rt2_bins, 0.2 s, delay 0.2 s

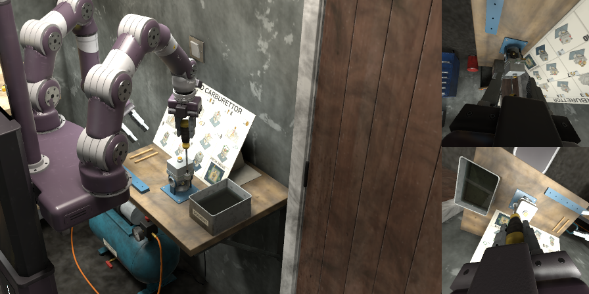R 424 -41 260, 0 0 -100, -60 80 0, 30. L 362 145 190, 34 -64 -69, 94 25 23, 50. Base. Camera -500 -1341 1255, 53 64 -55, 77 -63 0

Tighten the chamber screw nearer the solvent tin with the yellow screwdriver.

0 127 128 128 128 128 217 254 128 128 128 128 128 128 118 128 128 128
